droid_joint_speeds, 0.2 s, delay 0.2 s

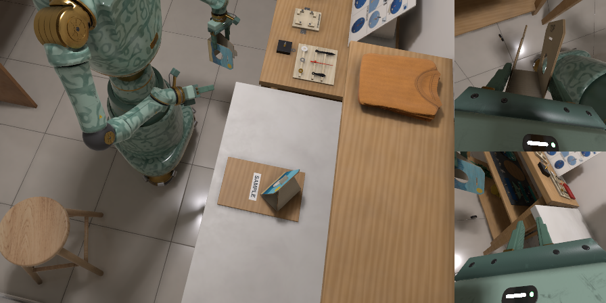R joints 24 34 -87 98 -59 -31 -126, 341 -1 808, 62 70 -35, 61 -16 77, 24. L joints -12 16 10 80 57 -75 -23, 268 353 644, 14 -23 -96, -41 -90 15, 72. Torso joints 396. Base. Camera 643 -734 2029, -11 38 -92, 95 32 2

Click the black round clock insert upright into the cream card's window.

[0.00, 0.01, 0.00, 0.00, -0.01, 0.00, 0.01, 0.78, -0.01, 0.00, 0.00, 0.01, -0.01, 0.00, 0.01, 0.35, 0.000, -0.008, 0.053, 0.00]
